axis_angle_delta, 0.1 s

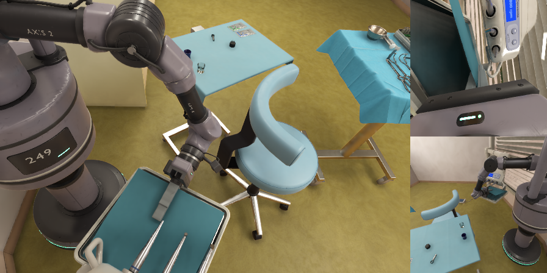R 474 115 56, 32 -91 -27, 9 -26 96, 2. Camera 653 9 665, -36 48 -80, 70 70 11

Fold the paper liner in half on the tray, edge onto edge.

position: 0.0 0.3 -0.6; rotation: 0.93 0.36 0.00 4.3; gripper: 0.0
